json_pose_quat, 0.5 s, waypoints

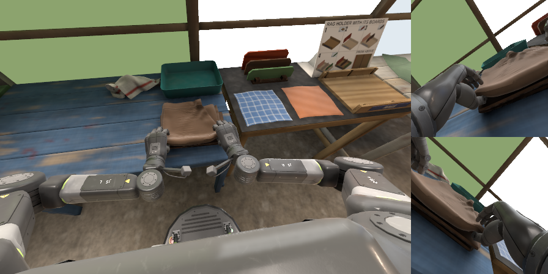R 437 -113 844, 64 7 -76, 75 15 64, 27, tips 15 26 124, 21 67 125, 4 68 125, -13 68 122, -28 70 109. L 434 99 847, 66 -7 -75, -75 -3 -66, 27, tips 15 -26 124, 21 -68 125, 4 -68 125, -12 -68 122, -28 -70 109. Base. Head -8 52. Camera 100 -11 1334, 55 -8 -83, -14 -99 1
{"right": {"position": [0.437, -0.113, 0.844], "rotation": [0.238, 0.601, 0.721, 0.248], "gripper": 0.027, "thumb": [0.015, 0.026, 0.124], "index": [0.021, 0.067, 0.125], "middle": [0.004, 0.068, 0.125], "ring": [-0.013, 0.068, 0.122], "little": [-0.028, 0.070, 0.109]}, "left": {"position": [0.434, 0.099, 0.847], "rotation": [0.222, -0.663, 0.661, -0.274], "gripper": 0.027, "thumb": [0.015, -0.026, 0.124], "index": [0.021, -0.068, 0.125], "middle": [0.004, -0.068, 0.125], "ring": [-0.012, -0.068, 0.122], "little": [-0.028, -0.070, 0.109]}, "base": [0.000, 0.000, 0.000], "head": [-0.139, 0.908]}

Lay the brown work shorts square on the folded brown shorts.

{"right": {"position": [0.436, -0.114, 0.851], "gripper": 0.041, "thumb": [0.015, 0.019, 0.124], "index": [0.021, 0.075, 0.125], "middle": [0.004, 0.075, 0.125], "ring": [-0.013, 0.076, 0.122], "little": [-0.028, 0.078, 0.109]}, "left": {"position": [0.434, 0.099, 0.854], "rotation": [0.221, -0.663, 0.661, -0.274], "gripper": 0.041, "thumb": [0.015, -0.018, 0.124], "index": [0.021, -0.075, 0.125], "middle": [0.004, -0.075, 0.125], "ring": [-0.012, -0.075, 0.122], "little": [-0.028, -0.078, 0.109]}, "head": [-0.141, 0.908]}
